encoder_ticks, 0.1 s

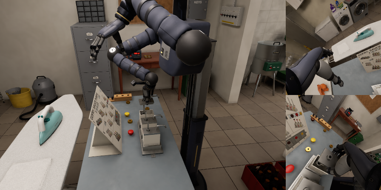R joints 71 0 -119 119 84 -103 -136, 214 -72 215, 0 -2 -100, -12 -99 2, 52, tips 15 13 124, 21 80 126, 4 80 125, -12 80 121, -27 75 109. L joints 111 60 -73 125 85 -97 64, 442 218 611, 0 0 -100, -100 0 0, 96, tips 15 12 123, 21 -106 124, 4 -106 125, -13 -107 122, -28 -104 102. Torso joints 934. Base. Camera 499 959 807, -22 -86 -46, -97 26 -2
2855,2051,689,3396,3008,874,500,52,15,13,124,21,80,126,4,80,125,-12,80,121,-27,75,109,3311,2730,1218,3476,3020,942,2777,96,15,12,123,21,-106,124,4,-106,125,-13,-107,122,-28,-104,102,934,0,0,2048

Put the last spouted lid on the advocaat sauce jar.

2849,2049,682,3391,2999,878,500,37,15,42,118,21,63,123,5,70,123,-12,76,121,-27,75,109,3312,2730,1218,3476,3020,942,2777,96,15,12,123,21,-106,124,4,-106,125,-13,-107,122,-28,-104,102,934,0,0,2048
